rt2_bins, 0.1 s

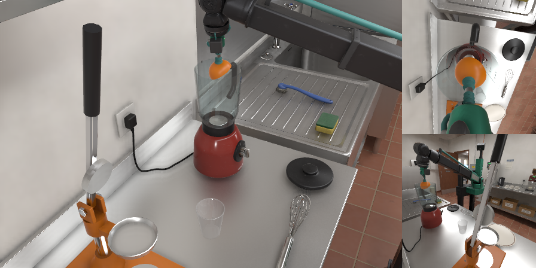R 196 -859 374, -17 -3 -99, -36 93 4, 0. Camera 1081 -389 836, -70 -42 -58, -50 86 -3

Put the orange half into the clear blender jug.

0 128 128 111 128 128 128 255
